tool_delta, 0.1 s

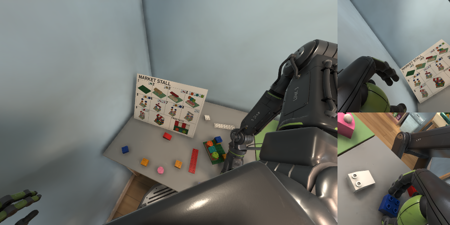R 290 616 112, 0 100 -1, -23 -1 -97, 42, tips 15 18 124, 24 75 126, 7 75 125, -10 40 66, -21 39 59. L -344 366 -5, 33 64 69, -29 77 -57, 42, tips 15 -18 124, 24 -76 126, 6 -75 125, -10 -40 66, -21 -39 59. Base. Head -19 51. Camera 637, 0 77 63, 100 0 0

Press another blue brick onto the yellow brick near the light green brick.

R500500500500500500496t500506500i500493500m500494500r500500500l500500500 L499500500t500500500i500499500m500500500r500500500l500500499 B500500500
